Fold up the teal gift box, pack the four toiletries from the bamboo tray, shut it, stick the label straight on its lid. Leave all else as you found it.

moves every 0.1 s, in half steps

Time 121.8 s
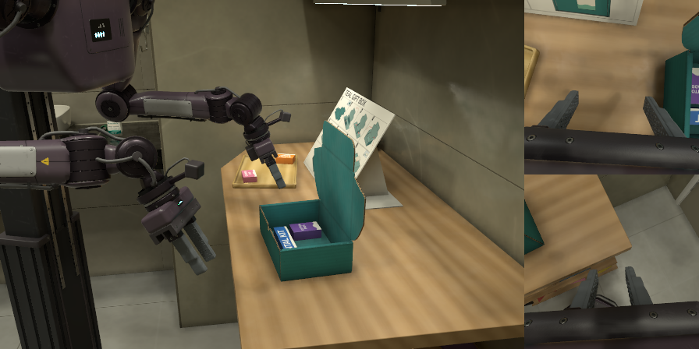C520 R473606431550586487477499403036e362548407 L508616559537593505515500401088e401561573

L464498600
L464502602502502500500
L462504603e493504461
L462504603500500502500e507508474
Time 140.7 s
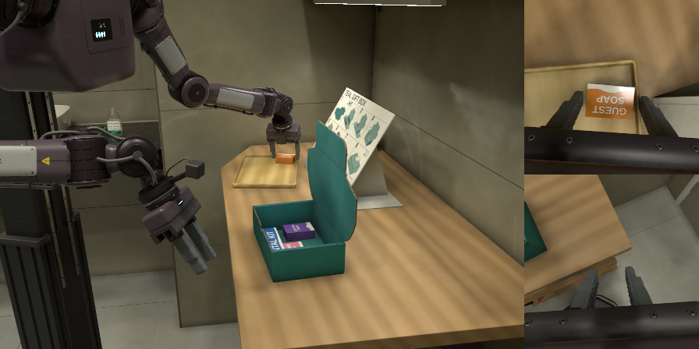C520 R473606431550586487477499403036e362548407 L518634658509595531597500475076e448556584

L498496500500500500496
hold
L498496498500500500496
hold
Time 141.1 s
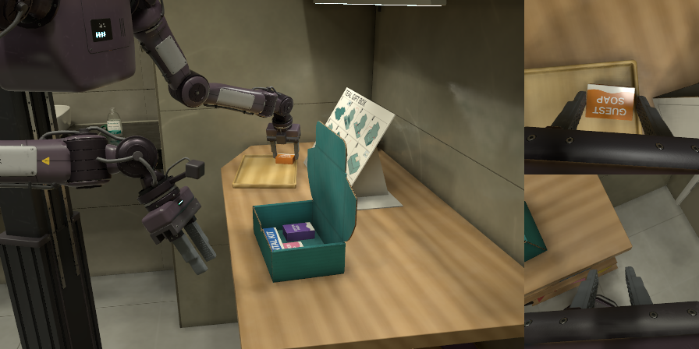C520 R473606431550586487477499403036e361548407 L518633658508595531597500475068e448556584

L498498498500500500496
hold
L498498498500500500496
hold
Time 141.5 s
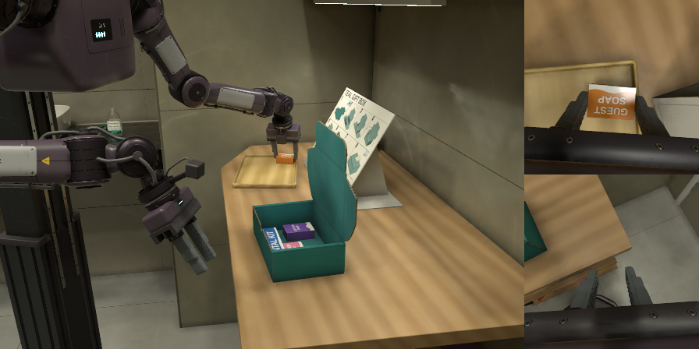C520 R473606431550586487477499403036e361548407 L518633658508595531597500475062e448556585

L498498498500500500496
hold
L498496498
L498488498
L498478498
L498466498
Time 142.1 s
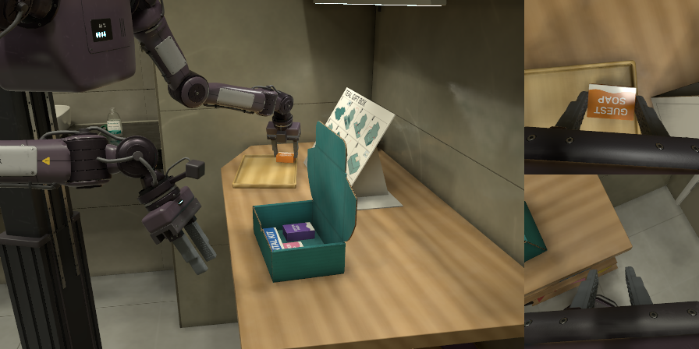C520 R473606431550586487477499403036e361548407 L518631658508595531597500475062e447556584

L498458498e484504503
L496470499
hold
hold
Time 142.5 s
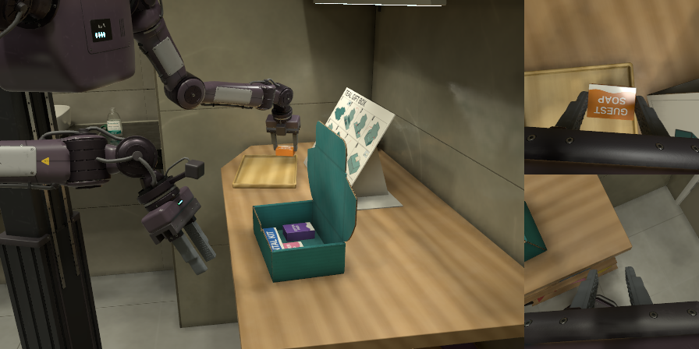C520 R473606431550586487477499403036e361548407 L518626658508595531597500475062e445557585

hold
hold
L498496498
L498494498
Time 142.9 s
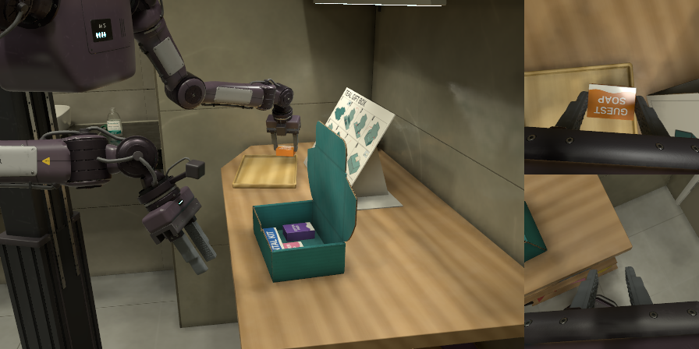C520 R473606431550586487477499403036e361548407 L518626658508595531597500475062e445557585

L497494496
hold
hold
hold
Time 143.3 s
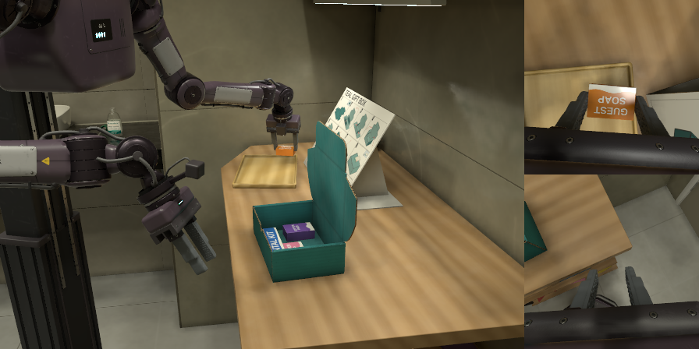C520 R473606431550586487477499403036e361548407 L518626658508595531597500475062e445557585

L490480467512508500500
L483466432523516502500
L480474406523516504500
L483488395518516507500
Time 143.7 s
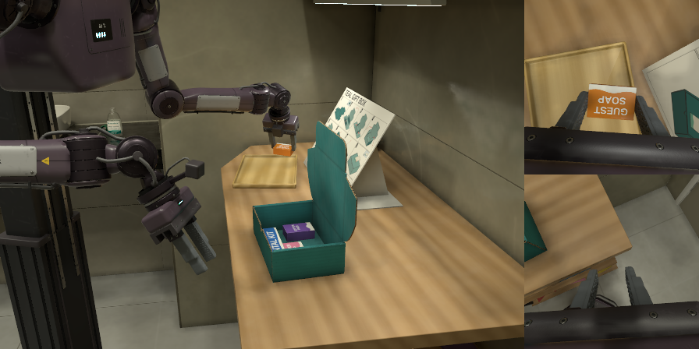C520 R473606431550586487477499403036e361548407 L516621643510590543594506465062e431562581

L486498393512518510500
L492500394507518513500
L492496394503520516500
L492490394499522516500
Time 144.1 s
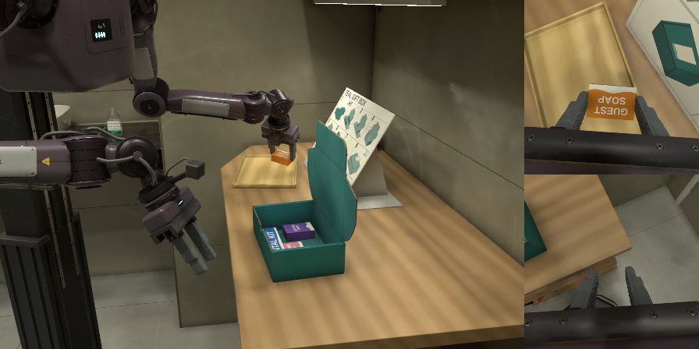C520 R473606431549586487477499403036e362548407 L514620620508588546586517452062e422561583

L492486392495524517500
L490484392493524520500
L488484392492526520500
L486484393490526520500
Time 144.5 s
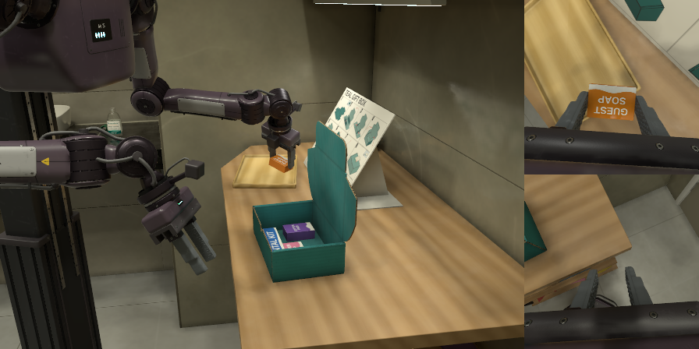C520 R473606431550586487477499403036e362548407 L512617596503591540572526436062e421561584

L482484392488526523500
L478486392488528523500
L470488396486528521500
L464488397485526519500
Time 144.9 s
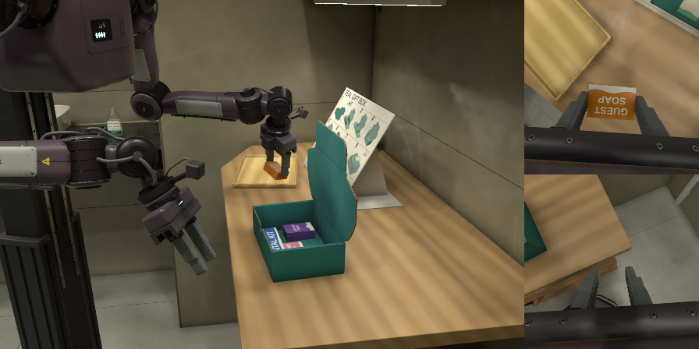C520 R473606431550586487477499403036e362548407 L507614573496595531553529420062e422563580

L459490398485526517500
L455492399485526515500
L453494401484524513500
L455494403486522511500
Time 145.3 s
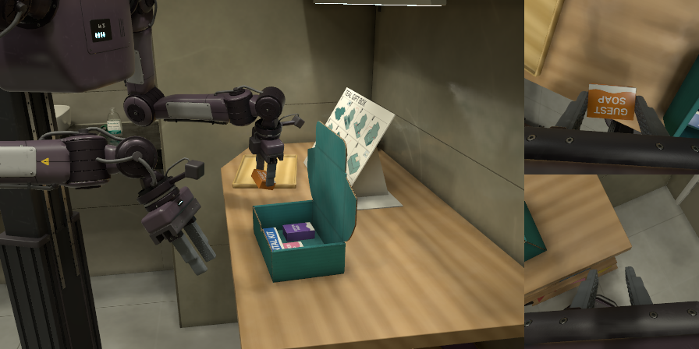C520 R473606431550586487477499403036e362548407 L498613551491597522534524409062e419565573

L459494402487520507500
L467494398486520503500
L483494397487516498500
L501492396488514492500
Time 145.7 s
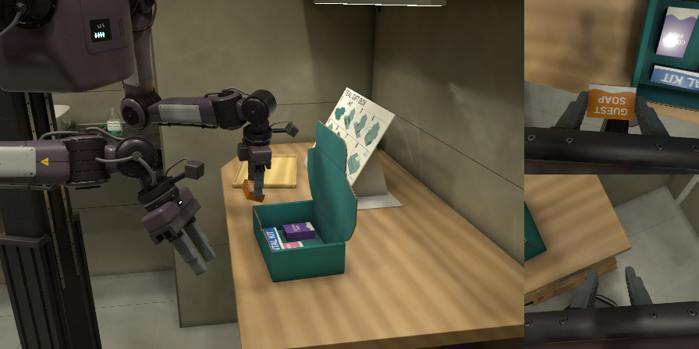C520 R473606431550586487477499403036e362548407 L493612528493599514520516403062e419566567

L526492400489510486500
L547490406490506481500
L566488418494504481500
L578490426494502479500
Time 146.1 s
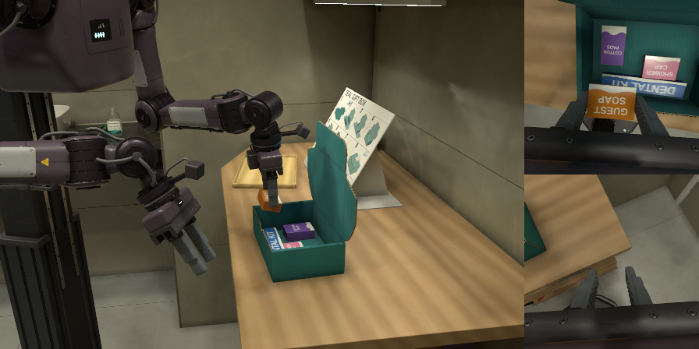C520 R473606431550586487477499403036e362548407 L504610508507599510517508402062e429567561

L587492433493500475500
L591498440495498472500
L590510449496498470500
L582520458496500470500
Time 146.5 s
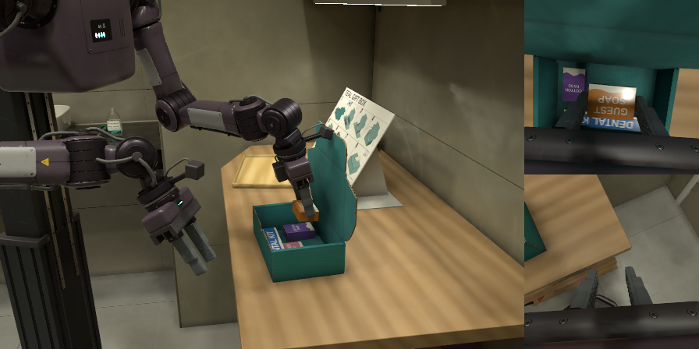C520 R473606431550586487477499403036e361548407 L524611495526596507519502402062e444565555

L551516478496500480500
L517504495
hold
L499498504
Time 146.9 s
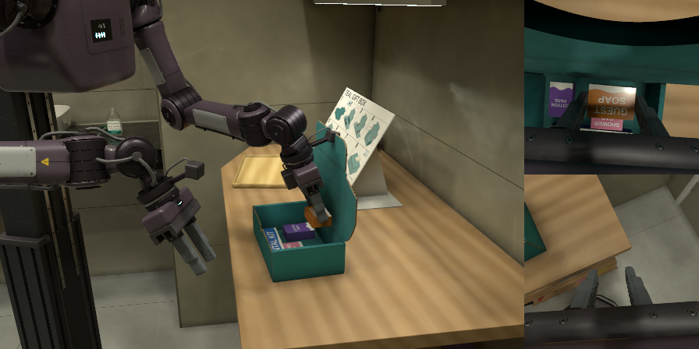C520 R473606431550586487477499403036e361548406 L528612493532595506519500402062e447563554

L499506504
L498538502
L496570501
L494580501
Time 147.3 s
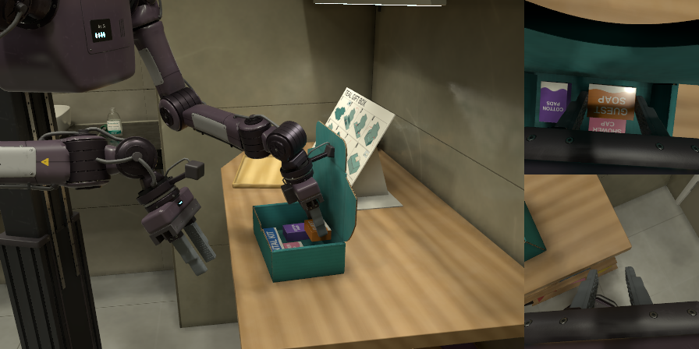C520 R473606431550586487477499403036e361548407 L528623493532595506519500402062e447564553

L494572503
L496552503
L496530501500502500510
L498512500500502500505
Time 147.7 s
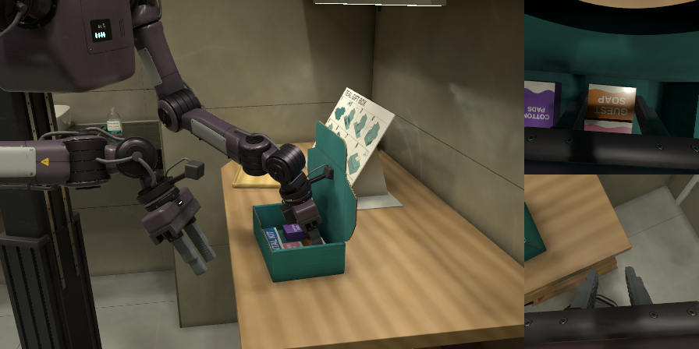C520 R473606431550586487477499403036e361548407 L527633493532595506518500402062e446564551

L498502502
hold
hold
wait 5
L499500506
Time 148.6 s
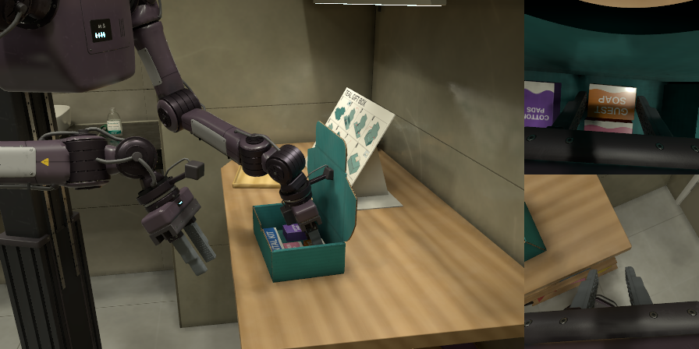C520 R473606431550586487477499403036e361548407 L528633493532595506518500402067e446564551

hold
hold
hold
R514490510496492503500
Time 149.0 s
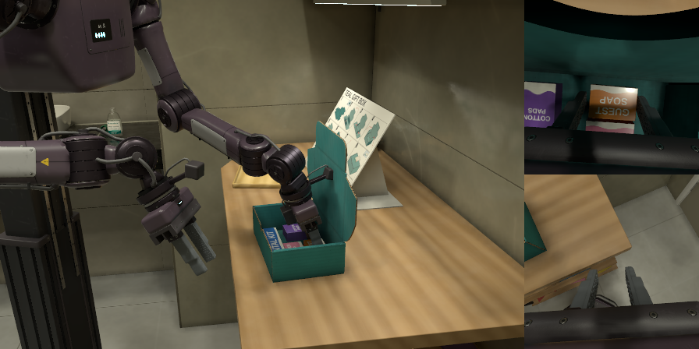C520 R473606431550586487477499403036e361548407 L528633493532595506518500402067e446564551

R531482515495486507504 L498492502
R538480517496484509500 L500458502
R536480520496482509500 L500420502
R534480518495482507500 L498404502500502498500
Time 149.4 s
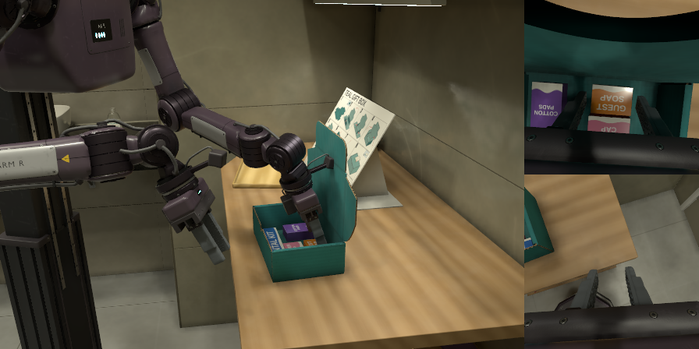C520 R481602434546588490489494401038e368557417 L528624493532595506518500402067e446564553

R534480518495484507500 L497408505502506498496
R534480516495484507500 L499424506506518497500
R535480516495484507503 L502442510509530496500
R535482516495486507500 L503454516509534496500
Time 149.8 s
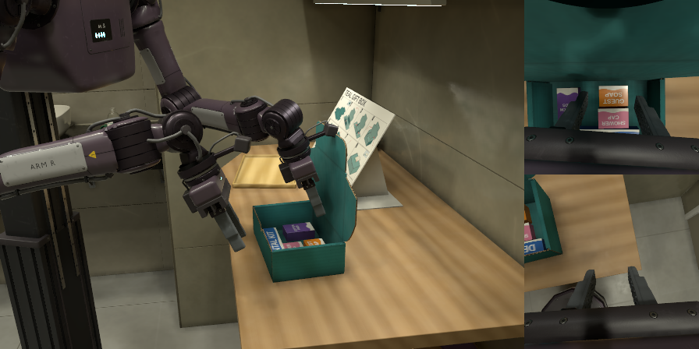C520 R489598437542590492502490400043e379564429 L528608494535594505505503400063e447563558

R534482516493486507500 L502456522509534496496
R534480516494484509500 L503458528511534494500
R534480516496484509500 L506460533511534494500
R534480516495484507500 L507464539509534494500
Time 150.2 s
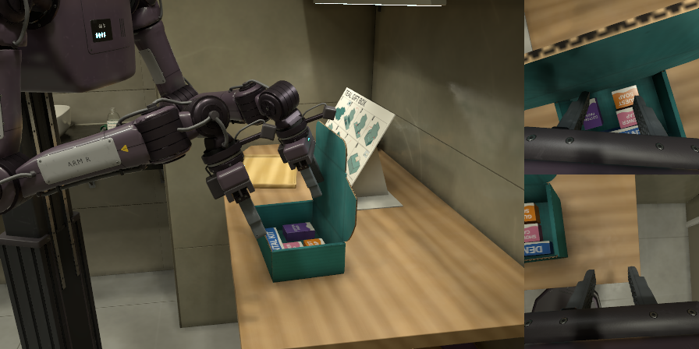C520 R497595440537593493515487402043e391567437 L529599500539592502479511403059e445564562

R531482515495486505500 L507468539507532497500
R518488509499492504500 L503480526506520497500
Re506500497
R498500498500500500500 L500498500
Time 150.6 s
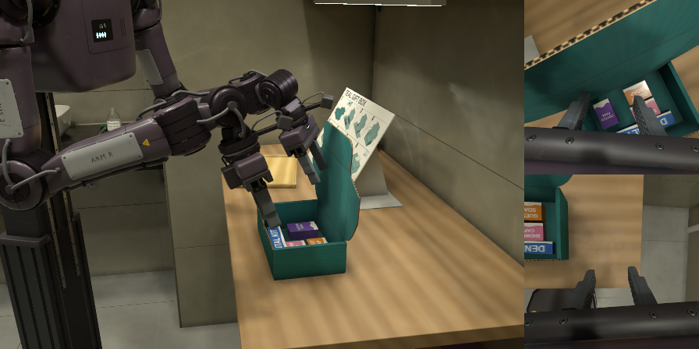C520 R502592443534594494522486403043e397568440 L530595505542591499464515408059e440565564

Re494498479
hold
Re499498482
hold
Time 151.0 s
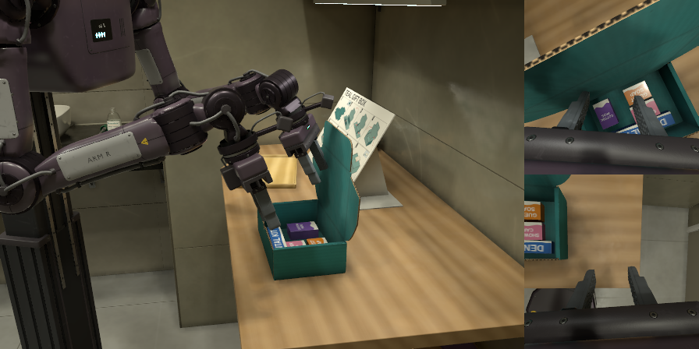C520 R501592442534594494522486403043e396567437 L531594505542591499465516408059e441564564

Re505498483
hold
Re509498484
R500496502498498500504 L499498506500502500496
